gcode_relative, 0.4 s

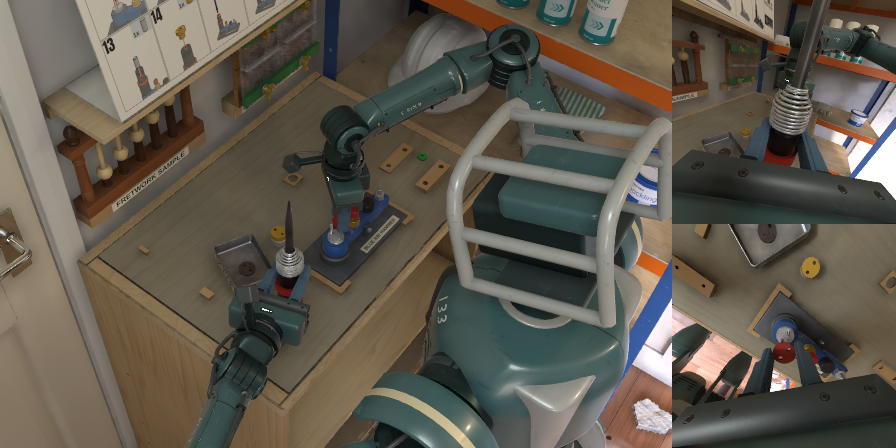R 430 -147 1012, -1 0 -100, 77 -64 -1, 30. L 386 44 1089, 32 -94 -9, -95 -32 0, 35. Base. Camera -99 639 2101, 37 -54 -76, -80 -60 4

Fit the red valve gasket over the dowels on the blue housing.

T1 G91 G1 X7.4 Y5.3 Z-3.6 A0.0 B0.0 C0.0 S22.1
T2 G91 G1 X0.0 Y0.0 Z0.0 A0.0 B0.0 C0.0 S25.7
